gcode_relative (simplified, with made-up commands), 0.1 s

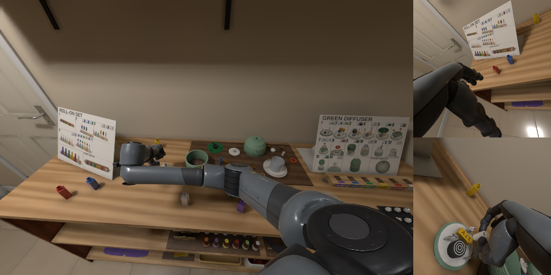R 636 -28 102, 1 -24 -97, 93 -35 9, 1, tips 17 33 107, 25 57 108, 6 45 64, -14 43 56. L 427 428 292, -1 1 -100, -100 0 1, 96, tips 17 13 122, 29 -106 123, 6 -107 125, -18 -107 121. Base. Head -25 38. Camera 128 -36 612, 71 -34 -62, -43 -90 0

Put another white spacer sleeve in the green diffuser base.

T1 G91 G1 X1.4 Y7.9 Z-6.8 A0.0 B0.0 C0.0 S0.1
